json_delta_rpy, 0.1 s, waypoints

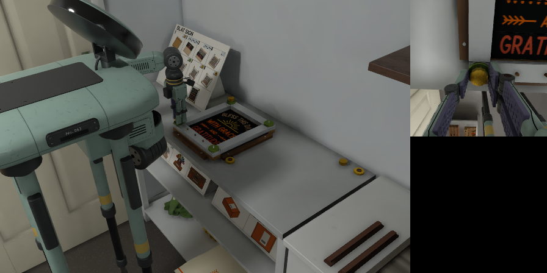R 477 205 65, 0 0 -100, 3 -100 0, 31. Base. Camera -187 -972 848, 46 70 -55, 81 -58 -5

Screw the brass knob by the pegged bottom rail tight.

{"arm": {"position": {"x": 0.0, "y": 0.6, "z": 0.8}, "rotation": {"roll": 0.3, "pitch": -0.1, "yaw": 52.9}}, "base": {"forward": 0.2, "left": -0.2, "turn_left": 0.0}}
